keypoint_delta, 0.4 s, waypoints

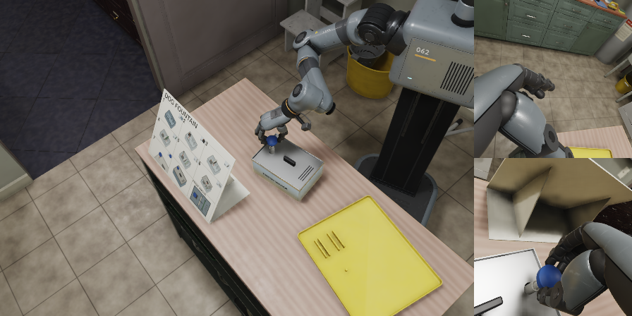R 21 1135 841, 0 100 1, -100 0 2, 30, tips 17 23 123, 26 69 125, 6 69 124, -14 43 56. L 637 889 483, -74 57 -37, -61 -32 73, 96, tips 17 13 122, 29 -106 123, 6 -107 125, -18 -107 121. Camera 1285, -7 82 56, 100 9 0

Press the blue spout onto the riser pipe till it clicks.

R500517498484499502514499501t505534487i499481494m500482493r500500500 L500500500500501500500501500
